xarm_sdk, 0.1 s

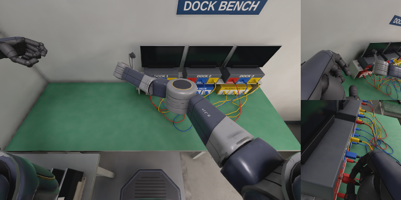R 632 5 945, 45 -6 -89, -11 -99 1, 1, tips 16 35 107, 18 57 109, 7 45 62, -10 43 55, -22 42 51. L 478 386 1227, -16 -82 -56, -98 19 0, 12, tips 18 -28 107, 17 -66 108, 6 -43 74, -10 -40 66, -21 -39 59. Base. Head 0 54. Camera 106 3 1496, 59 0 -81, 0 -100 0
right.set_servo_cartesian([632.1, 5.5, 945.1, 179.7, -26.9, -6.3])
right.set_gripper_position(9)
right.move_thumb(15.7, 35.3, 106.7)
right.move_index(18.2, 57.4, 109.1)
right.move_middle(6.7, 45.1, 62.5)
right.move_ring(-9.8, 43.3, 55.5)
right.move_little(-21.8, 42.0, 50.6)
left.set_servo_cartesian([478.3, 386.1, 1227.0, 179.6, -56.2, -100.5])
left.set_gripper_position(104)
left.move_thumb(17.7, -27.9, 106.8)
left.move_index(17.4, -65.8, 107.8)
left.move_middle(6.3, -43.5, 74.0)
left.move_ring(-10.2, -39.7, 65.8)
left.move_little(-21.5, -39.1, 59.4)
base.move(0.0, 0.0, 0.0)
head.move(0.1, 54.0)

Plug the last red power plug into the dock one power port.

right.set_servo_cartesian([623.9, 5.0, 944.0, 179.6, -26.8, -5.3])
right.set_gripper_position(4)
right.move_thumb(19.7, 54.2, 95.7)
right.move_index(22.2, 38.4, 96.1)
right.move_middle(6.7, 45.1, 62.4)
right.move_ring(-9.9, 43.6, 55.3)
right.move_little(-21.5, 42.0, 50.6)
left.set_servo_cartesian([479.3, 386.3, 1226.4, 179.5, -56.1, -100.4])
left.move_thumb(17.7, -28.0, 107.3)
left.move_index(17.9, -66.1, 107.8)
left.move_middle(6.3, -43.6, 74.3)
left.move_ring(-10.4, -39.8, 66.0)
left.move_little(-21.0, -39.6, 58.5)
head.move(-0.1, 53.8)
